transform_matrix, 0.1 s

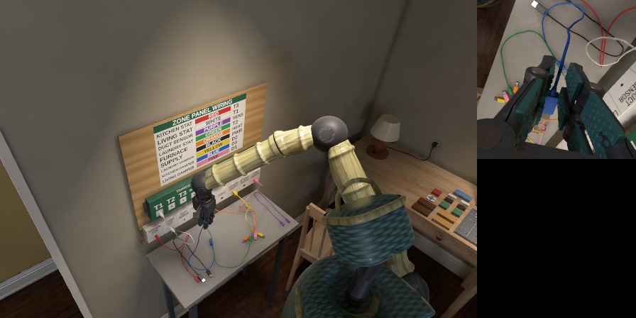R 633 231 272, 5 -5 -100, 83 56 2, 15. Camera -235 454 1332, 72 -29 -63, -34 -94 5
matrix: -0.560 0.827 0.054 0.633 0.825 0.562 -0.049 0.231 -0.071 0.017 -0.997 0.272; gripper: 0.015

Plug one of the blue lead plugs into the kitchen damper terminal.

matrix: -0.541 0.840 0.045 0.629 0.839 0.542 -0.051 0.230 -0.067 0.010 -0.998 0.333; gripper: 0.000
